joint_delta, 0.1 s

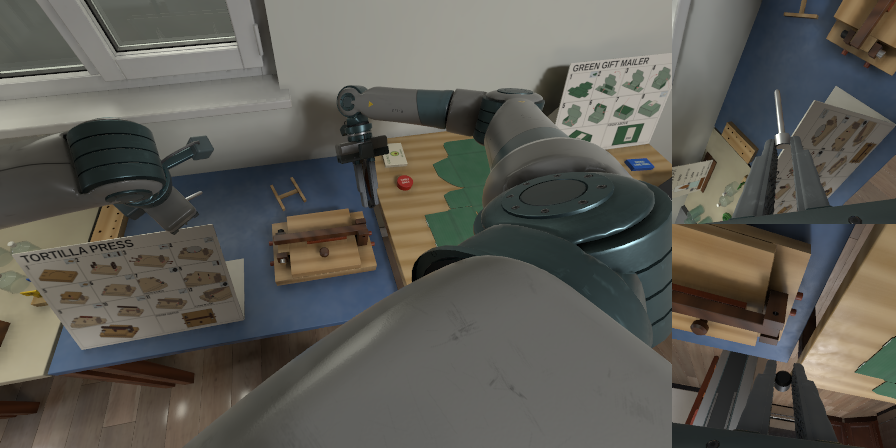R joints 48 59 -63 87 -82 106 -132, 422 -424 184, -58 24 -78, -37 -93 0, 19. L joints 88 15 -91 125 58 -101 28, 545 -6 382, 52 1 -85, -84 -19 -51, 17. Torso joints 844. Base. Head -39 57. Camera 105 -49 815, 42 -34 -84, -63 -78 0

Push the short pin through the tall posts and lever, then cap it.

R502497499497499502501482 L499503500498500503496483 B497498503 E501500
